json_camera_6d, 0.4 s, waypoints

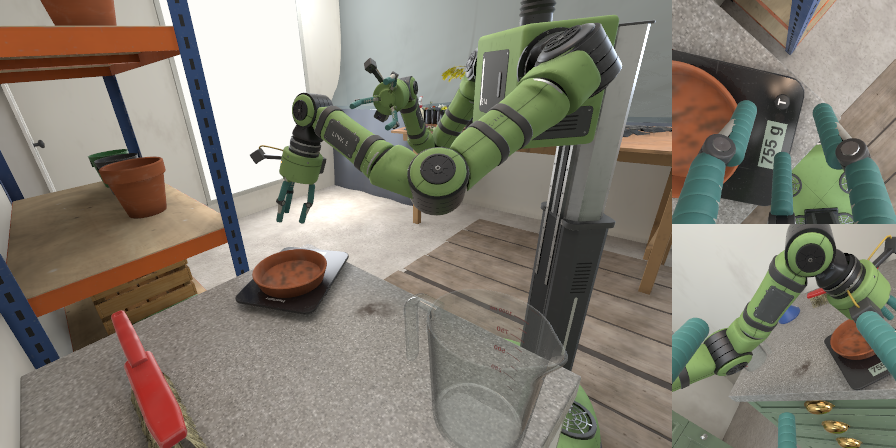R 89 -272 781, -45 47 -76, -89 -13 44, 102. L -103 -22 758, -25 86 45, -34 -51 79, 46. Camera 1264, -9 -91 -41
{"right": {"position": [0.089, -0.272, 0.781], "rotation": [-0.108, -0.876, -0.470, -0.888, -0.128, 0.442], "gripper": 0.102}, "left": {"position": [-0.103, -0.022, 0.758], "rotation": [-0.907, -0.051, -0.418, -0.336, -0.511, 0.791], "gripper": 0.046}}

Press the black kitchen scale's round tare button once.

{"right": {"position": [0.088, -0.272, 0.781], "rotation": [-0.109, -0.875, -0.471, -0.887, -0.128, 0.443], "gripper": 0.102}, "left": {"position": [-0.067, -0.065, 0.731], "rotation": [-0.909, -0.048, -0.415, -0.336, -0.508, 0.794], "gripper": 0.102}}
